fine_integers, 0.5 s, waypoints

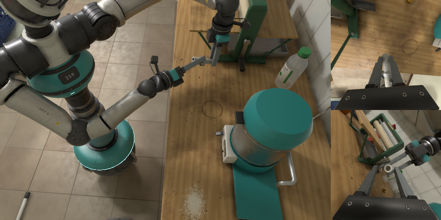R 291 410 146, 9 100 0, 58 -6 81, 49. L 322 461 140, 3 -4 -100, 85 -52 4, 19. Camera 669 -74 778, -40 34 -85, 65 76 -1
29090,41036,14629,-6961,-18621,-19241,4914,32203,46113,13992,26995,15068,14,1900

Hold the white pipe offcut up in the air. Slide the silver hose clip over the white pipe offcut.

27004,37222,16244,-7041,-18631,-19130,7214,32512,46151,13460,27053,15132,45,0
